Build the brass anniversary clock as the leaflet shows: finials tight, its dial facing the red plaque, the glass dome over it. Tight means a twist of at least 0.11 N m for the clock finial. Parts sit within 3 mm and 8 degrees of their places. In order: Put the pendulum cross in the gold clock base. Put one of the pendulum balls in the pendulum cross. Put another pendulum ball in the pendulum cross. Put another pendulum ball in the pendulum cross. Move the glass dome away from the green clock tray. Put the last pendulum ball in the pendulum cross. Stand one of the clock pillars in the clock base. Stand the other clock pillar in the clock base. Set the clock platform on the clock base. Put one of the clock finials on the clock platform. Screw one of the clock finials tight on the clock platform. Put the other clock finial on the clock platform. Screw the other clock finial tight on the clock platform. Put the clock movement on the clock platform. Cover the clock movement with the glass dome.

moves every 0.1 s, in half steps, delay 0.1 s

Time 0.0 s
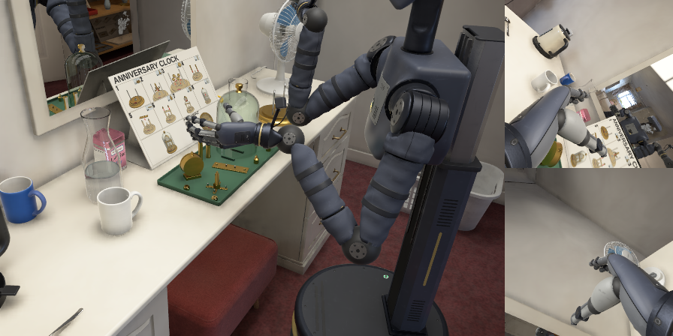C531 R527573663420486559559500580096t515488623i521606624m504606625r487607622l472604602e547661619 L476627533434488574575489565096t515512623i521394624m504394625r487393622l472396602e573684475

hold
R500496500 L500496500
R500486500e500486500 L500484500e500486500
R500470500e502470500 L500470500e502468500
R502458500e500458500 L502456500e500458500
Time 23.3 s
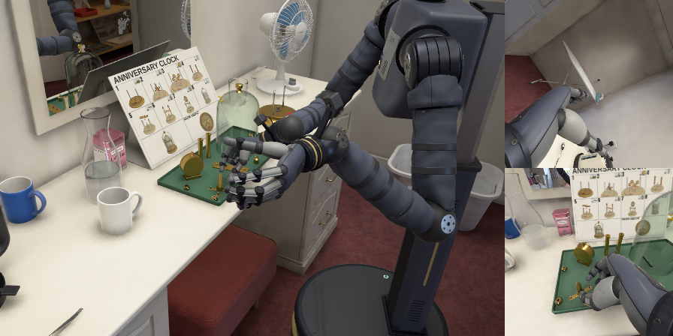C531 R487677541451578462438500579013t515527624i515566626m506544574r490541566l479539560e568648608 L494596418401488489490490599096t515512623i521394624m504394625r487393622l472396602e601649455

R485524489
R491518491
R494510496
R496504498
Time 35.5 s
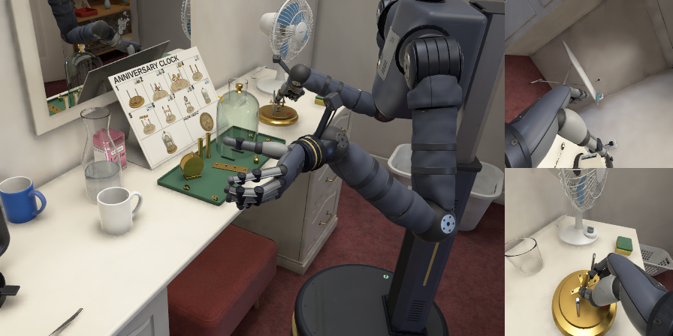C531 R533674673455585528549498587003t519534624i519558626m507545563r490543556l478542551e619655622 L494596418401488489490490599096t515512623i521394624m504394625r487393622l472396602e601649455

Rt499508497i498491497
R500500500
Rt497508497
R500504496504500498500i501492497
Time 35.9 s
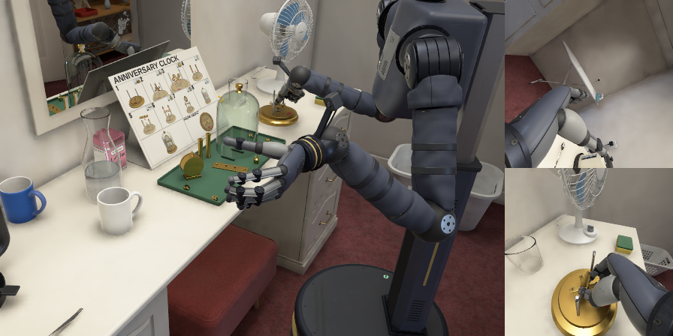C531 R533674673455585528549498587003t519533624i516558626m507545563r490543556l478542551e619655622 L494596418401488489490490599096t515512623i521394624m504394625r487393622l472396602e601649455

R501506494506500499500
R500508496504500498500e504500504
R500510498
R500510500
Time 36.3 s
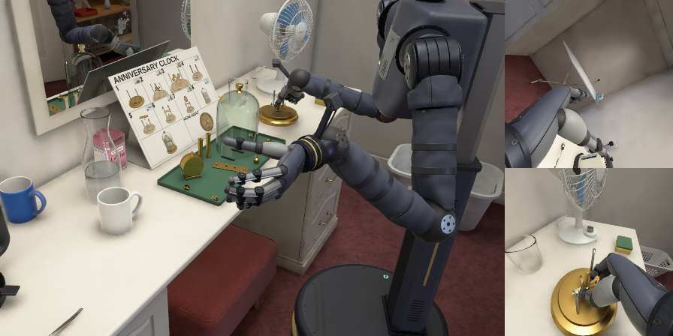C531 R533676673456584530549495587003t517533624i516559625m507545563r490543556l478542551e620655622 L494596418401488489490490599096t515512623i521394624m504394625r487393622l472396602e601649455

R500510500
R500510500
R500508500
R500508500
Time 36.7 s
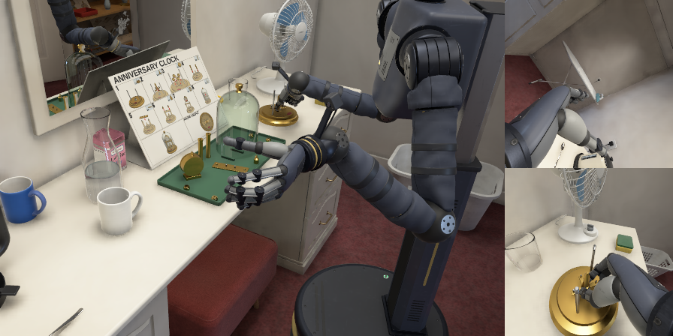C531 R533678673456584530549495587003t517534624i516559625m507545563r490543556l478542551e620655622 L494596418401488489490490599096t515512623i521394624m504394625r487393622l472396602e601649455

R500508500
R502506500
hold
hold
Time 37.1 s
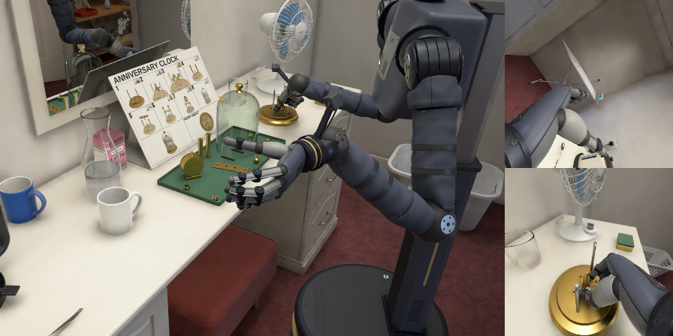C531 R534679673456584530549495587004t517533624i516559626m507545563r490543556l478542551e621655621 L494596418401488489490490599096t515512623i521394624m504394625r487393622l472396602e601649455

hold
Rt500504499i501495499
Rt500501500i500500501
Rt500499500i500502500
Rt500497500i500503500
Rt500496500i499504499
hold
Rt499499500i499503500m500500502r500499502l500499501
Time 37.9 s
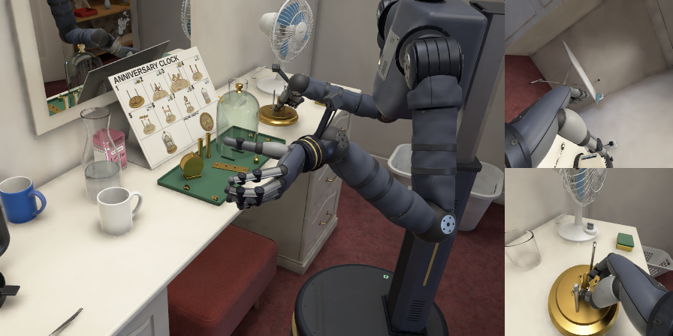C531 R534679673456584530549495587009t517530624i515563626m507545563r490543556l478542551e621655621 L494596418401488489490490599096t515512623i521394624m504394625r487393622l472396602e601649455

Rt499500500i500502500m500500504r500498506l501498505
R502494498t499500500m500499505r500498504l500499504
R509486493t499499500m500499508r500497504l500499503
R513480489r500498504l501498503
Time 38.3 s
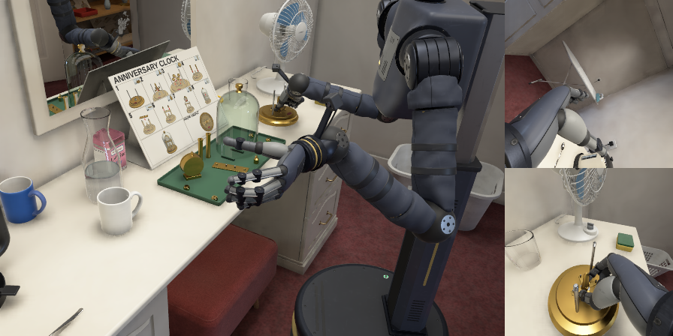C531 R534679673456584530549495587011t516529624i515565626m507544567r490541560l478540555e621655621 L494596418401488489490490599096t515512623i521394624m504394625r487393622l472396602e601649455

R517474487m499500505
R519468488l501499503
R523462484m500500502r500500502e516496501
R520466478500496500500r500501501
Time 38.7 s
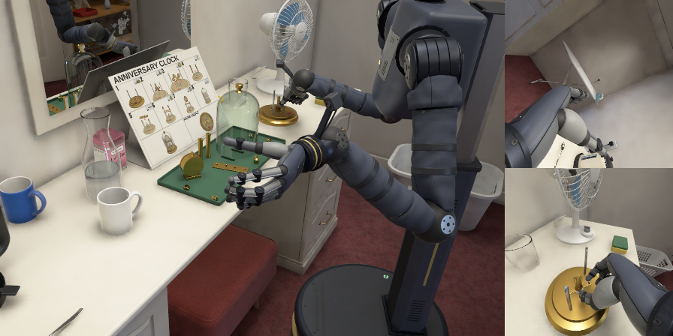C531 R538672670456584530549495587011t515528624i515565626m506544573r490539564l479538558e624655620 L494596418401488489490490599096t515512623i521394624m504394625r487393622l472396602e601649455

R509480471500490500500m500500501r500501501l500501501
R500492472498490500500r500501501
R499496486
R500500498500498500500
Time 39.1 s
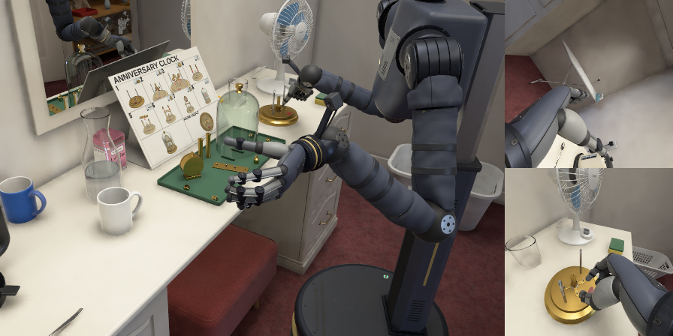C531 R540668664454585527544495590011t515528624i515565626m506544574r490540566l479539559e627654620 L494596418401488489490490599096t515512623i521394624m504394625r487393622l472396602e601649455

hold
hold
Rt500499500i500502500
Rt499491502i499512502
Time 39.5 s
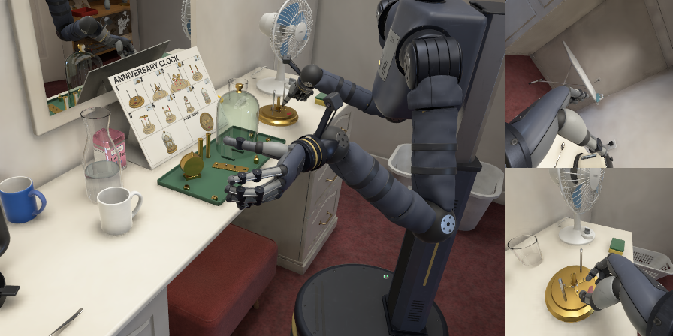C531 R540669664454585527544495590012t515528624i515566625m506544574r490540566l479539559e627654620 L494596418401488489490490599096t515512623i521394624m504394625r487393622l472396602e601649455

Rt499476502i499525501
Rt500466500i500531500
Rt501469497i501528496
hold
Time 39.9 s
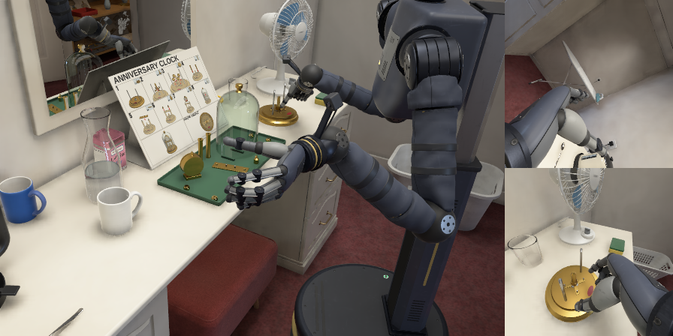C531 R540669664454585527544495590060t515496625i515599626m506544574r490540566l479539559e627654620 L494596418401488489490490599096t515512623i521394624m504394625r487393622l472396602e601649455

hold
Rt500497499
hold
hold
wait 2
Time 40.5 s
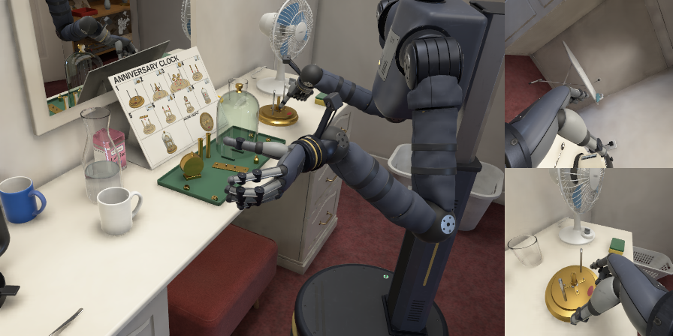C531 R540669664454585527544495590069t515488623i516601625m506544574r490540566l479539559e627654620 L494596418401488489490490599096t515512623i521394624m504394625r487393622l472396602e601649455

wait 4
R495500486500496498500t500505501i499500500
R490500473500490498500t500515501i500491500
R489498467498482500500t500516499i500490500
R489498465498476500500t500513495i500490497e519492514
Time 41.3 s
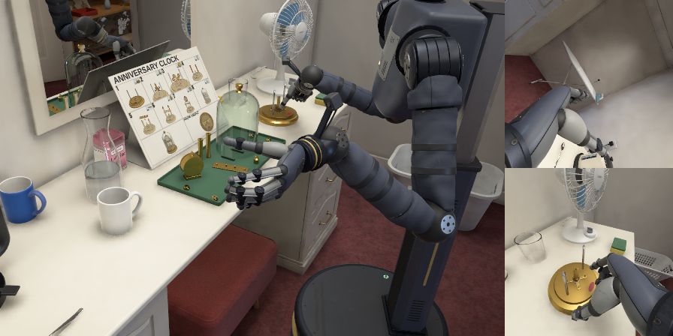C531 R538668658452585522535495594050t516503624i515591626m506544574r490540566l479539559e628654619 L494596418401488489490490599096t515512623i521394624m504394625r487393622l472396602e601649455

R487496463498470498500t500511489i500490488e522488522
R487494465498466498500t500511484i500488482e522488522
R487494465498464498500t501511487i501490485e522486524
R487494467498464498500t501512492i501490493e520484530
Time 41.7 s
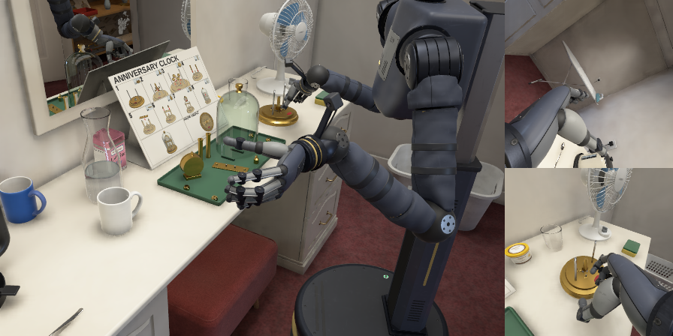C531 R535667650450586509510496599029t516517608i516577608m506544574r490540566l479539559e633651624 L494596418401488489490490599096t515512623i521394624m504394625r487393622l472396602e601649455

R487494467498464498500t501510498i502490499e517484532
R487496469498464498500t500505499i501493500e515484533
R486498471498464496500t500501500i501495500e513482535
R486500471498464496500i500497500e511480537
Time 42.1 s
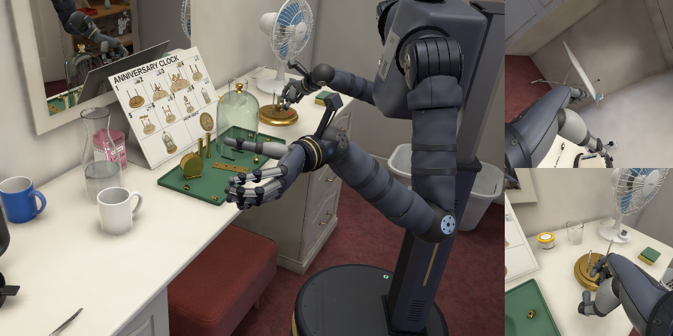C531 R532667643452587496487497599017t517524606i517569608m506544574r490540566l479539559e636648631 L494596418401488489490490599096t515512623i521394624m504394625r487393622l472396602e601649455

R486502471498466498500e509480539
R486506471498466498500t500503500
R488508471500464496500t500504500
R488512473500464496500t500503499i500496499m500500499
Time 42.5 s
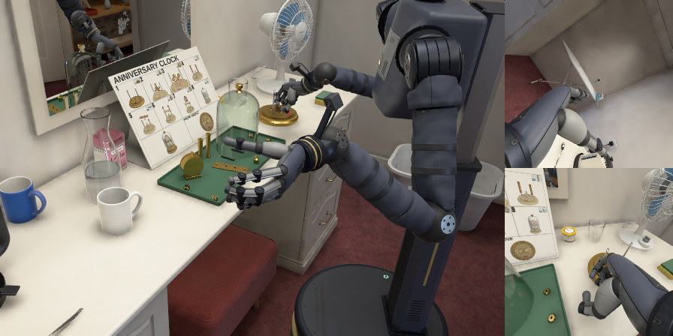C531 R529668636457589484461498592015t517525607i517567608m506544574r490540566l479539559e637644639 L494596418401488489490490599096t515512623i521394624m504394625r487393622l472396602e601649455

R488514473500464498500t500502500i500499500m500500501
R488516473500464498500t500502499i500497499m500500499r500500499
R488520473500464498500t501501500i500501500m500500501r499500500e490474547
R486524473500464498500i500501500e486474547
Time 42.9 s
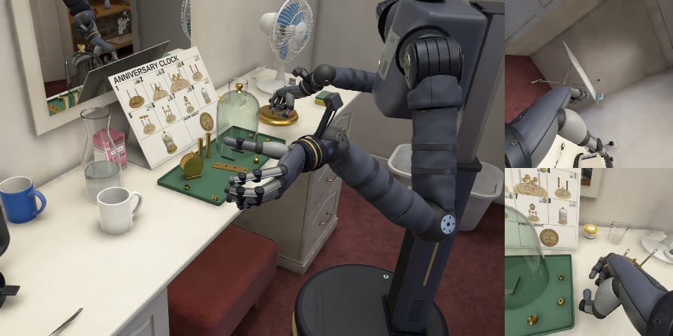C531 R527672630464590474438498578011t517528606i518565607m506543574r490540566l479539559e637639648 L494596418401488489490490599096t515512623i521394624m504394625r487393622l472396602e601649455

R486526475500466496500r500500501
R488528475500468496500
R492528477500472498500
R492528479500476500500
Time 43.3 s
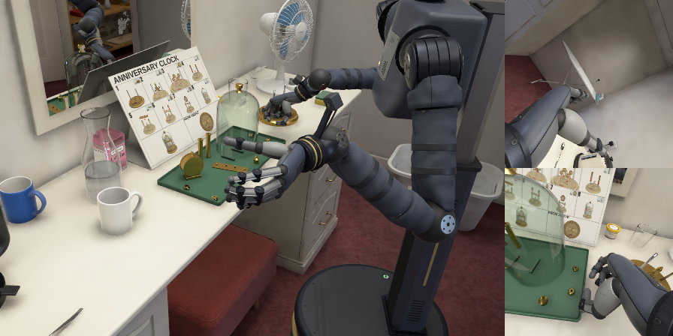C531 R525678624474591467421500561012t518528606i518566608m506543575r490540566l479539559e633635655 L494596418401488489490490599096t515512623i521394624m504394625r487393622l472396602e601649455

R494528481500480500500
R493526483500486498500
R497516490
hold
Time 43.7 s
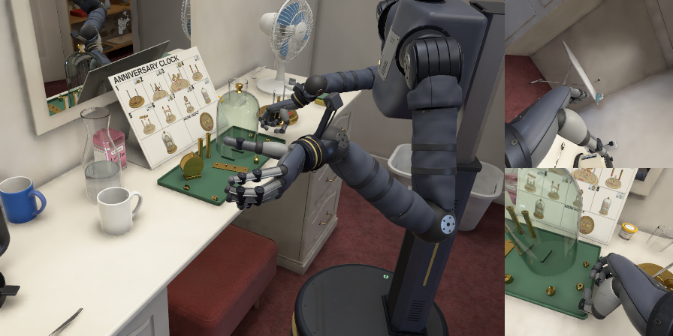C531 R523683621478591464415500552012t518528606i518566608m506543575r490540566l479539559e630635657 L494596418401488489490490599096t515512623i521394624m504394625r487393622l472396602e601649455

hold
R500498500
R498502500
R497512494
R493524489
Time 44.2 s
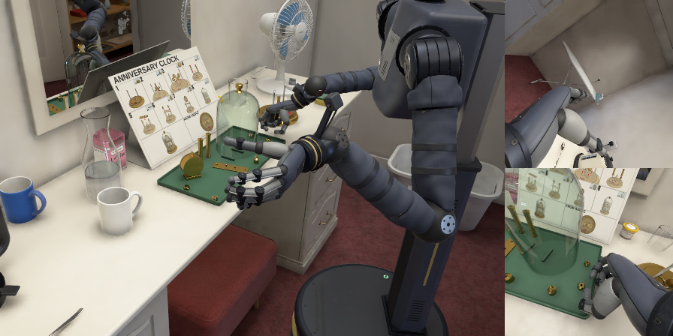C531 R523683621478591464415500553012t518528606i518566608m506543575r490540566l479539559e630636656 L494596418401488489490490599096t515512623i521394624m504394625r487393622l472396602e601649455

R493528487500500502500
R493526489
R495522492
R497516494
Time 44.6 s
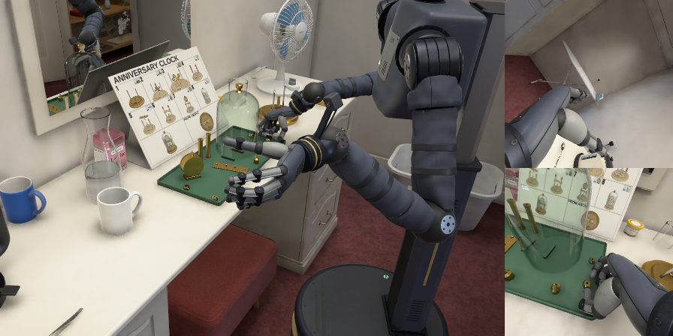C531 R522689618477591464415500553012t518528606i518566608m506543575r490540566l479539559e629639652 L494596418401488489490490599096t515512623i521394624m504394625r487393622l472396602e601649455

R498508496
R498504498
hold
Rt500505500i501495500
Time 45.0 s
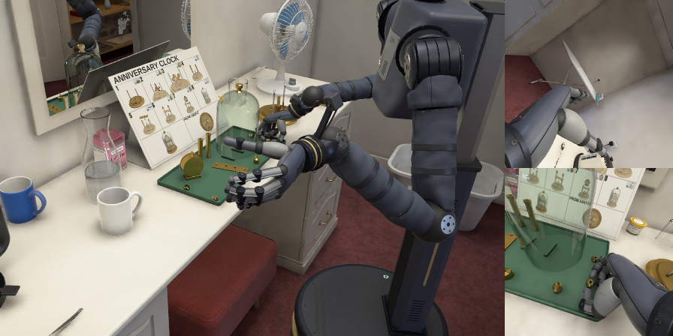C531 R521691617477591464415499553012t518528606i518566608m506543575r490540566l479539559e629640651 L494596418401488489490490599096t515512623i521394624m504394625r487393622l472396602e601649455

Ri500495500
Ri500495500
Rt499500500i499500500
Rt500500499i501498499m500500499r500500499
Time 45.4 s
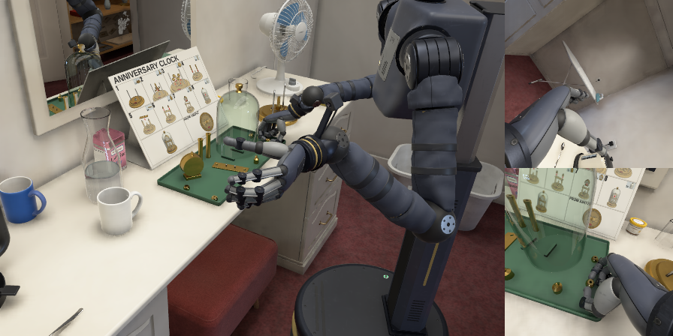C531 R521691617477591464415499553007t518531606i518562608m506543574r490540566l479539559e629640651 L494596418401488489490490599096t515512623i521394624m504394625r487393622l472396602e601649455

Rt500501499i501496498m500500497r500500497l500500497
Rl501500497
Rt500503499i500496499m500500497r500500497
R500498500t500503499m500500497r500500497l501501498
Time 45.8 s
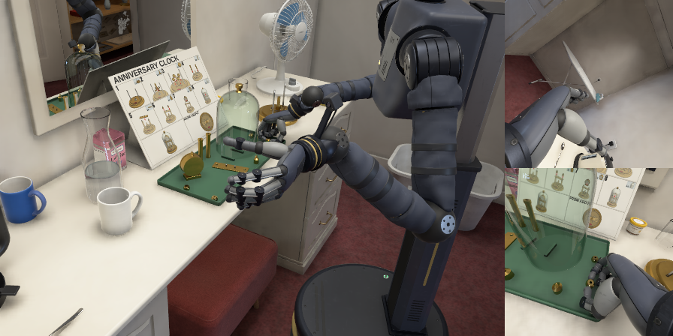C531 R521691617477591464415500553006t518531606i518561607m506543571r490540563l479539557e629640651 L494596418401488489490490599096t515512623i521394624m504394625r487393622l472396602e601649455

R500496500m500500497l500500498
R500492500t500502499m500500497r500500497l500500498
R500486500i501498499m500500497r500501498l500501498
R500480500m500500499l500501499
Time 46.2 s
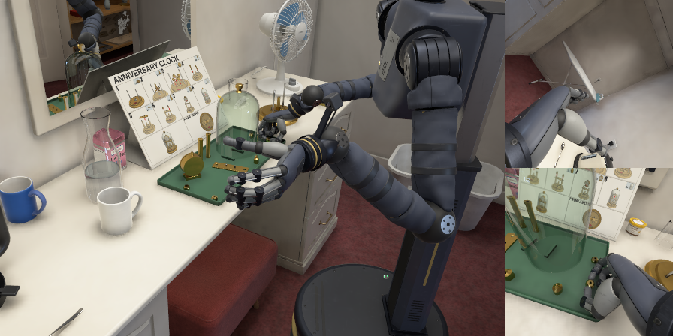C531 R521689617477591464415500553005t518532606i518561608m506544567r490541560l479540554e629640652 L494596418401488489490490599096t515512623i521394624m504394625r487393622l472396602e601649455

R500476500i500498499e495490516
R500480500l500500501e495490514
Re498496506
R500498500
